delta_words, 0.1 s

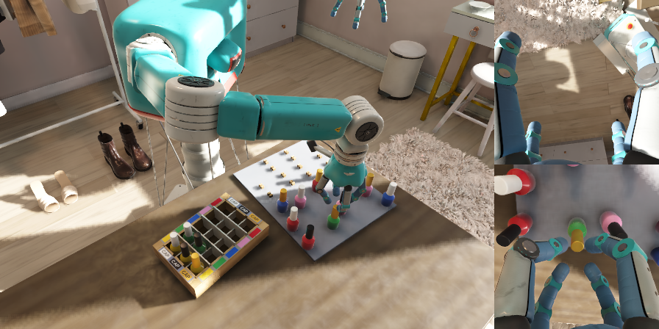R 193 587 511, 0 100 0, 100 0 0, 28, tips 0 -21 123, 21 0 123, 0 21 123, -20 0 123. L 323 391 1054, 0 100 0, -33 0 -94, 126, tips 0 73 123, 73 0 123, 0 -73 123, -73 0 123. Base. Camera 692, -1 68 73, 100 1 0

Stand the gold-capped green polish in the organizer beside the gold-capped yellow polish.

R right 1 down 5 tipaway 0 open 1i501500500m500501500r499500500 L left 1 up 1 tipaway 0 B500500500
